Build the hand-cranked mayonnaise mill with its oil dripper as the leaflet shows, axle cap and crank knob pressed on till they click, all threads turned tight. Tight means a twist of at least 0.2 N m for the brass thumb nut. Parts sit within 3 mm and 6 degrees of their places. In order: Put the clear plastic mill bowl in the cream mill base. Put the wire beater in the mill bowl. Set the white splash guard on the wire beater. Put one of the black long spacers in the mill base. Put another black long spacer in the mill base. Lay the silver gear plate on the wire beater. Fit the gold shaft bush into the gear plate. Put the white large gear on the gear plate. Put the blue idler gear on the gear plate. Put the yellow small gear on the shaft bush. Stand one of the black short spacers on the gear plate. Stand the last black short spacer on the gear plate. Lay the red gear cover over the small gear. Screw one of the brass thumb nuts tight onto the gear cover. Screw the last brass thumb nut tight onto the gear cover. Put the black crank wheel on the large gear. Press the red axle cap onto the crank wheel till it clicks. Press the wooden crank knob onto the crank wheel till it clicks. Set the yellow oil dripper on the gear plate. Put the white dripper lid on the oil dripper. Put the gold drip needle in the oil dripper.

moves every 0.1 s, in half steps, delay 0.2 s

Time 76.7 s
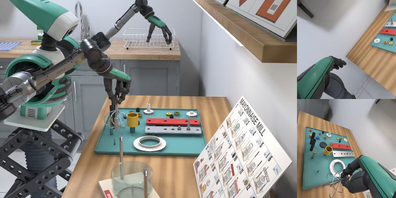C521 R469604523500600501571499571000t515538624i524552626m507554625r490542558l478542552e382595488 L512588706500600500408500540096t515512623i521394624m504394625r487393622l472396602e430595734

R523444406499504501500
R524450404499504501500
R524460401500504500500e548474508 Le501500501
R523474396499504499500
R524488392497506500500
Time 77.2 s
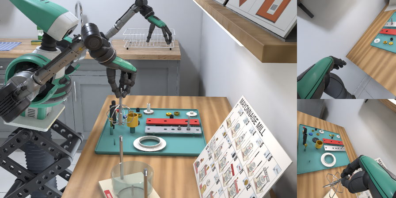C521 R474591502500600501572499569000t515538624i524552626m507554625r490542558l478542552e394592488 L511588707500600500408500540096t515512623i521394624m504394625r487393622l472396602e430595734

R526508391497506500500m499496498r500501499
R525532402
R520560418
R516582434497502500500
R511592447497504500500
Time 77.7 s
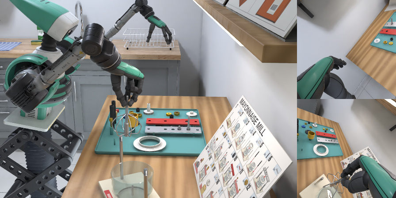C521 R480589474501600503575498566000t515539624i524551626m506554625r490543557l478542552e406586492 L512588707500600500408500540096t515512623i521394624m504394625r487393622l472396602e430595734

R506592462
R504586478
R502572490
R500554497
R500532500
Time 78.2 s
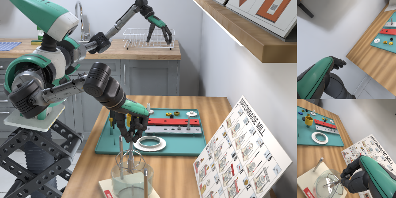C521 R483611462500600502576499565000t515539624i524551626m506553625r490543557l478542552e407591491 L512588706500600500408500540096t515512623i521394624m504394625r487393622l472396602e430595734

hold
R499502501
hold
hold
R499500499504494496500
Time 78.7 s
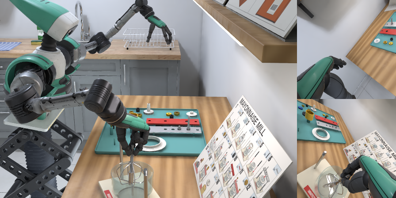C521 R483619461501600501576499565000t515539624i524551626m506553625r490543557l478542552e404594490 L512588706500600500408500540096t515512623i521394624m504394625r487393622l472396602e430595734

R499502499510486493500
R499504499512484492500
R500504500510486493500
R497502500504492496500
hold
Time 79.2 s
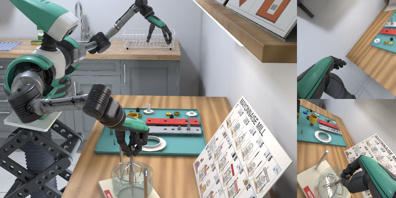C521 R483620461504600507571492570000t515539624i524551626m506553625r490543557l478542552e406594491 L512588706500600500408500540096t515512623i521394624m504394625r487393622l472396602e430595734

hold
R500498500
hold
hold
R499498499503498497500
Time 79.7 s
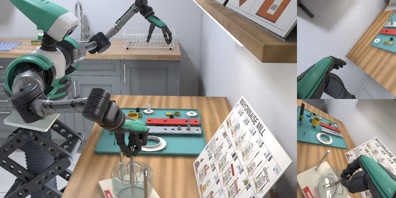C521 R483620461506599509568489572000t515539624i524551626m506553625r490543557l478542552e408594491 L511588707500600500408500540096t515512623i521394624m504394625r487393622l472396602e430595734

R497498497506498495500
hold
R499500499503500497500
hold
hold
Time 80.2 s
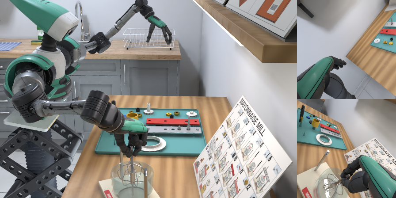C521 R483620461508599512567486573000t515539624i524551626m506553625r490543557l478542552e408594491 L512588707500600500408500540096t515512623i521394624m504394625r487393622l472396602e430595734

R501506501501500501500
R501512501
R501516501
R500512500
R499510499
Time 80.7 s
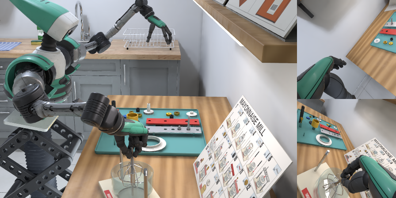C521 R483621461508599513567485573000t515539624i524551626m506553625r490543557l478542552e409595492 L512588707500600500408500540096t515512623i521394624m504394625r487393622l472396602e430595734

hold
hold
hold
R500498500
R500490500
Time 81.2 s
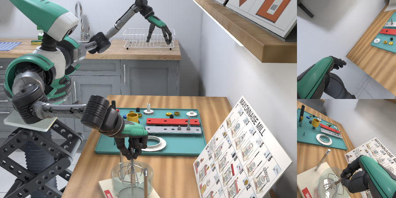C521 R483622461508599513567485573000t516540623i524551626m506552624r490543557l478542552e408595491 L511588707500600500408500540096t515512623i521394624m504394625r487393622l472396602e430595734

R500490500
hold
hold
hold
R500504500497502500500
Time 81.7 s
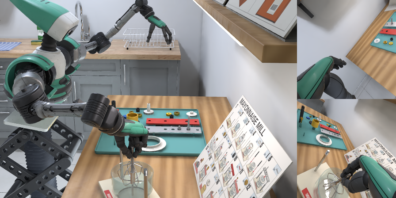C521 R483621461508599513567485572000t516540623i524551626m506553625r490543557l478542552e409595491 L512588706500600500408500540096t515512623i521394624m504394625r487393622l472396602e430595734

R500510500494502500500
R497514500
R497512500
R499512499
hold
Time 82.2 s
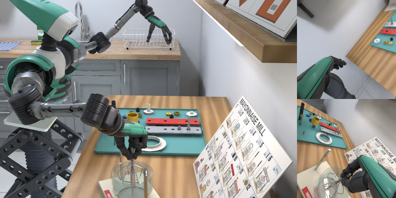C521 R483622461508599510568487572000t516541623i524551626m506552624r490543557l478542552e406596491 L511588707500600500408500540096t515512623i521394624m504394625r487393622l472396602e430595734

hold
hold
R500498500
R500492500
R500492500
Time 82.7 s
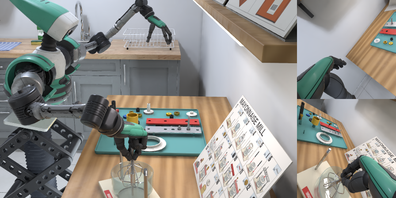C521 R483623461508599510568487572000t516541623i524551626m506551624r490543557l478542552e406596491 L511588707500600500408500540096t515512623i521394624m504394625r487393622l472396602e430595734

R499494501500502500500
hold
Rm500499499
Rt500504499
R500496500492498500500
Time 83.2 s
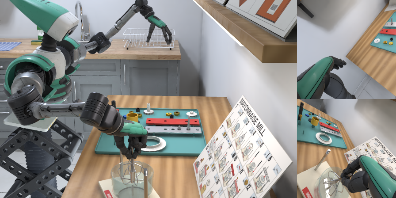C521 R483622461508599510569487572000t516541623i524551625m506552624r490543557l478542552e405596490 L511588707500600500408500540096t515512623i521394624m504394625r487393622l472396602e430595734

R500494500483498499500
R499494501485500498500
hold
hold
hold
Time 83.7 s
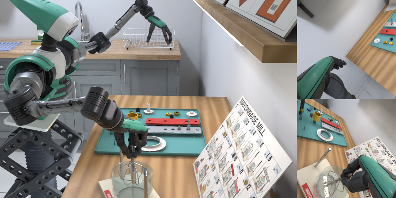C521 R483621461509600502568493573000t516542623i524551626m505552624r490543557l478542552e402596490 L512588707500600500408500540096t515512623i521394624m504394625r487393622l472396602e430595734

hold
hold
R500500497501500504500e511490503
R500500497501498507500
R501498499500498506500
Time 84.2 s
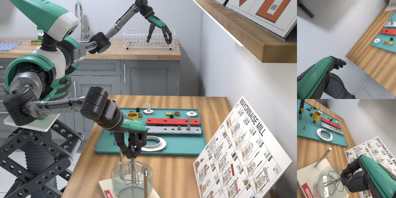C521 R483621461509600502568493573000t516542623i524551626m505552624r490543557l478542552e402596489 L512588706500600500408500540096t515512623i521394624m504394625r487393622l472396602e430595734

hold
hold
hold
R499506501
R499512501501502501500
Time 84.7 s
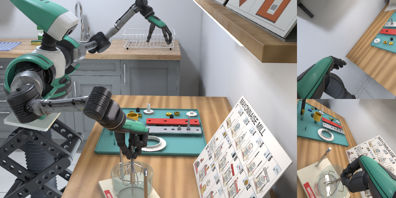C521 R483621461505600502568495573000t516542623i524551626m505552624r490543557l478542552e405594490 L512588707500600500408500540096t515512623i521394624m504394625r487393622l472396602e429595734

R500516500
R500512500501500499500
R497508500
R497502500
hold
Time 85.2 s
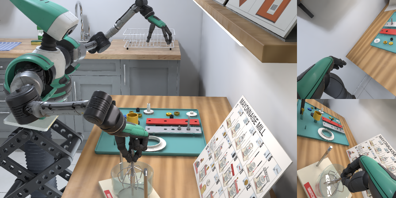C521 R483624461505600503568494573000t516542623i524551626m505552624r490543557l478542552e404595490 L512588706500600500408500540096t515512623i521394624m504394625r487393622l472396602e429595734

hold
R501508501
R500518500
R500524500
R499524499
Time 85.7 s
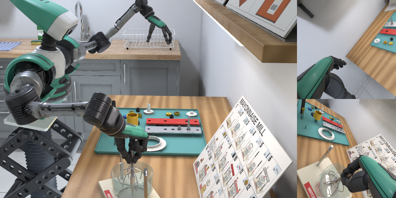C521 R483626461506600503568494573000t516542623i524551626m505552624r490543557l478542552e403595490 L512588707500600500408500540096t515512623i521394624m504394625r487393622l472396602e429595734

R500522500
R500516500
R499508501
hold
hold
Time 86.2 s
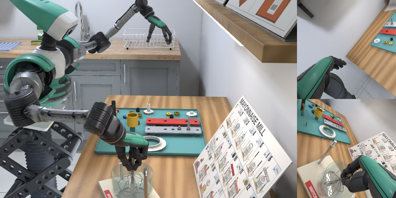C521 R483631461506600503568494573000t516542623i524551626m505552624r490543557l478542552e402597490 L512588706500600500408500540096t515512623i521394624m504394625r487393622l472396602e429595734

R500500500
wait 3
R500500500
hold
hold
Rt500502499i499498499m501500500r500500501
Rt500496501i500504500m501505501r500498503l500500501
Rt499490501i501510501m501510501r501497505l501498505
Rt499488501i501511500m500510501r500499504l501498507
Ri501512500m500509501r500500503
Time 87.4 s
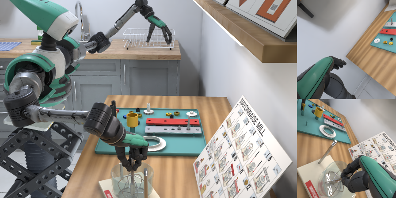C521 R483631461506600503568494573000t516541623i524551625m506553624r490542558l478542552e402597490 L512588707500600500408500540096t515512623i521394624m504394625r487393622l472396602e429595734

Ri500509499m500507501r500500502l500499502
R501502501i499507500m501505501r500500502l500500501
Ri498501500m500501500r500500502l500500501
Ri499498500m500498499r500500502
Ri500497500
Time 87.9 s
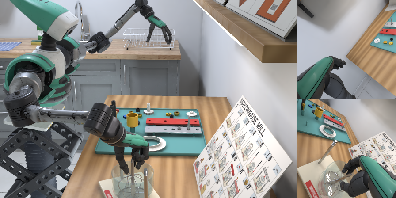C521 R483632461506600503568494573022t515529624i525567625m506566626r490540564l479539559e402597490 L512588707500600500408500540096t515512623i521394624m504394625r487393622l472396602e429595734

Rm500498500
Ri500499500
hold
R500494500t500496500i500504500m500505500
R500478500t500490500i500510500m500510500
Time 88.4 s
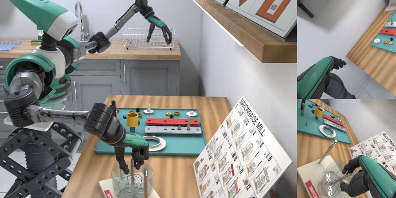C521 R483632461506600503568494573021t515529624i524565625m506564625r490540566l479539560e402597490 L512588707500600500408500540096t515512623i521394624m504394625r487393622l472396602e429595734

R500458503t500485500i500515500m500515500
R502442517t500483500i500517500m500517500
R506438537499500501500t500482500i500517500m500517500
R512450570500500503500t500482500i500517500m500517500
R516464596500500503500t501483500i500517500m500517500
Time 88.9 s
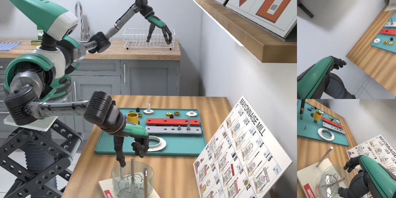C521 R483625462506600503568494573050t515515624i524580625m506579625r490540566l479539560e403596490 L512588706500600500408500540096t515512623i521394624m504394625r487393622l472396602e429595734

R518474610t501485499i500515499m500516500
R519476612
R519484612500500503500
R518498607
R517526603t500499500
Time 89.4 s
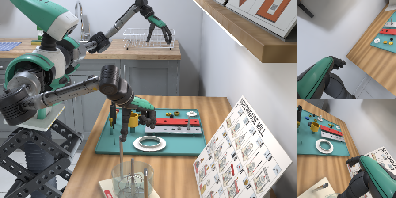C521 R488615488504600502568496573096t515489623i524606624m506606626r490540566l479539560e397595489 L511588707500600500408500540096t515512623i521394624m504394625r487393622l472396602e429595734

R516552596501500501500
R516566593
R516568593501500501500
R515566591e507504499
R515564591e515500502
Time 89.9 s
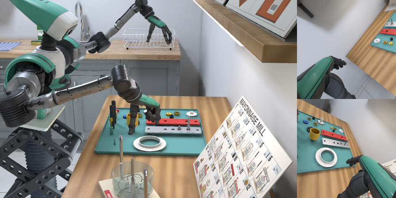C521 R492625513502600501568498573096t515488623i524606624m506606626r490540566l479539560e396597488 L511588706500600500408500540096t515512623i521394624m504394625r487393622l472396602e429595734

R516564590500500500500e527506506
R516564590
R514560584501500501500
R512550573
R508540554500500500500
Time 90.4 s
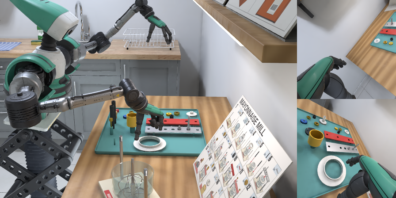C521 R496640534501600500568500573096t515488623i524606624m506606626r490540566l479539560e402599489 L512588707500600500408500540096t515512623i521394624m504394625r487393622l472396602e430595734

R505526536
R503512519
R501502507500500500500
hold
hold
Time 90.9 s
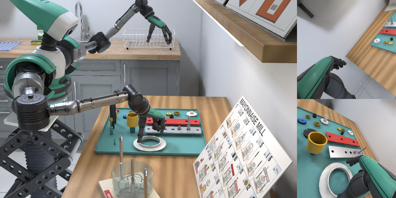C521 R498649547500600500569500573096t515488623i524606624m506606626r490540566l479539560e408601491 L512588707500600500408500540096t515512623i521394624m504394625r487393622l472396602e430595734

hold
R499502499
R499512499
R499524499
R500528500
R499526501
R499514501
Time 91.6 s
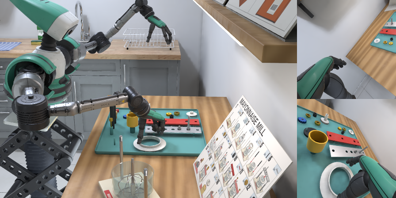C521 R498651546500600500569500573096t515488623i524606624m506606626r490540566l479539560e408602491 L512588707500600500408500540096t515512623i521394624m504394625r487393622l472396602e430595734

hold
R500500500
hold
Rt500504501i500495501m500497500
Rt500506501i500493501m500495500
Rt500507501i500493501
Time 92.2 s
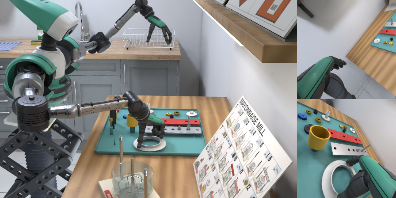C521 R498655547500600500569500573096t515488623i524606624m506606625r490540566l479539560e408603491 L512588707500600500408500540096t515512623i521394624m504394625r487393622l472396602e430595734

Rt500506501i500495500m500495500
Ri500495500m500495500
Rt499497500i500496500m500495500
Ri499500500m500495500
Ri500501500m500495500
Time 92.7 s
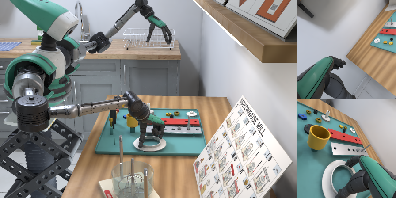C521 R498655547500600500569500573088t516495624i524596625m506599625r490540566l479539560e408603491 L512588707500600500408500540096t515512623i521394624m504394625r487393622l472396602e430595734

Rt500499500m500495500
Rm500495500
Rm500495500
Rm500495500
Rm500499500
Rt500507501i500497500m500498500l500500499
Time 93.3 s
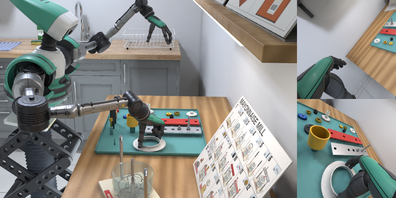C521 R498655547500600500569500573088t515492624i524596625m506592625r490540566l479539560e408603491 L512588707500600500408500540096t515512623i521394624m504394625r487393622l472396602e430595734

Rt500513503i499494501m500496500r500500497l500500497
Rt500516503i499493501m500493500l501500497
Rt500513503m500492500r500500497
R500500500t500513502i500494500m500490499r500500497l501501498
Rl500500498
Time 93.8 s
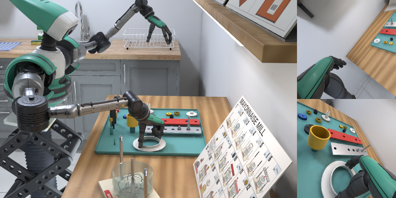C521 R498655547500600500569500573083t515495625i523592626m506592625r490540563l479539557e408603491 L511588707500600500408500540096t515512623i521394624m504394625r487393622l472396602e430595734

Rr500500497l500500498
Ri500496501m500491500r500500497l500500498
R500496500
R499482499r500501498l500501498
R499464496
R497450476
R494442454t499513502i499495500r499501499l500501498
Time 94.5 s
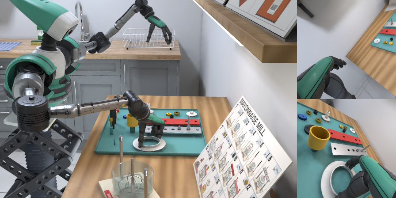C521 R498653547500600500569500573082t515495625i524592626m506591625r491540558l479540553e408602491 L512588707500600500408500540096t515512623i521394624m504394625r487393622l472396602e430595734

R490436431500502500500
R486434419500504500500
R486432413r500501499
R486434413
R488432414500502500500
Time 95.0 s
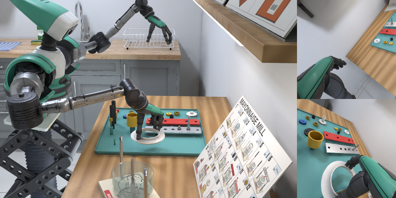C521 R496639534500600500570500572082t515495625i523592626m506591625r490542557l478542551e402599489 L512588707500600500408500540096t515512623i521394624m504394625r487393622l472396602e430595734

R486434413
R486432413500504503500
R486432413
R486434413499502501500
R488440412499502501500e511482501
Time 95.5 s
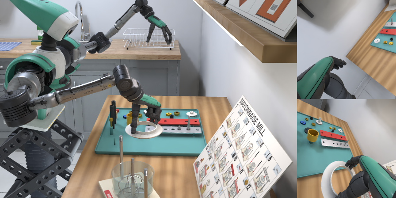C521 R493624514500600501571499571082t515495625i523592626m506591625r490542556l478542551e398597489 L512588707500600500408500540096t515512623i521394624m504394625r487393622l472396602e430595734

R487462404499504501500
R484482396
R482498390499504501500
R483506391
R486528400499504501500
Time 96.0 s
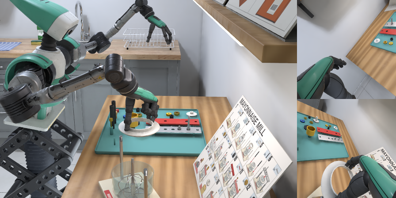C521 R489610491499600501573500569082t515495625i523592626m506591625r490542556l478542551e400594489 L512588707500600500408500540096t515512623i521394624m504394625r487393622l472396602e430595734

R488552414
R492570437
R495572459
R498560480
R497542494499502499500
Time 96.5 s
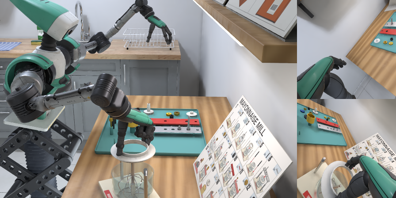C521 R485619465499600502574500567082t515495625i523592626m506591625r490542556l478542551e405594490 L512588707500600500408500540096t515512623i521394624m504394625r487393622l472396602e430595734

R499522501
hold
hold
hold
R500506500500500497500
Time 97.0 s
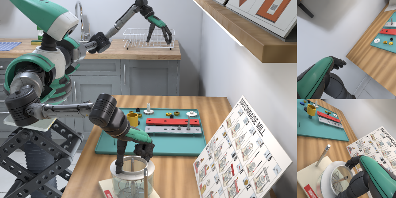C521 R484629462499600501575500566082t515495625i523592626m506591625r490542556l478542551e403597490 L511588707500600500408500540096t515512623i521394624m504394625r487393622l472396602e430595734

R500514503
R499518501500500497500
R499514501
R500508500
R500502500
hold
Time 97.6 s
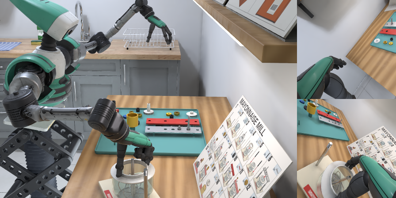C521 R484632462501600501575499566082t515495625i523592626m506591625r490542556l478542551e401598489 L512588706500600500408500540096t515512623i521394624m504394625r487393622l472396602e430595734

hold
Rt500506501i500498500m500496500
Rt499500500i500499500m500499500
Rt500499500i500501500m500501500
Rt500499500i500502500m500502500
Rt500499500i500503500m500503500
Rt500498499i500503500m500503500
Rt500497499i500509499m500511500r500500503l500499503
Ri500509499m500512500r500499504
Rt501498499i500507499r500497504l501498506
